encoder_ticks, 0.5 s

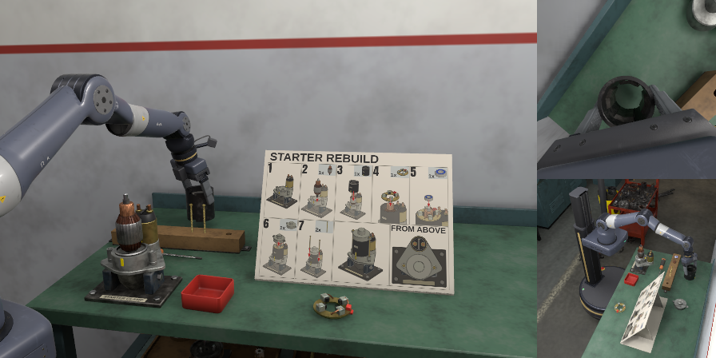R joints -3 71 31 -8 61 -152, 783 7 95, 29 -12 -95, -38 -93 0, 80. Torso joints 509. Camera -300 -674 495, 88 38 -27, 39 -92 -2
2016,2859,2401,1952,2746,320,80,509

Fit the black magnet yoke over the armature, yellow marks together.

1998,2771,2434,1885,2849,591,70,509
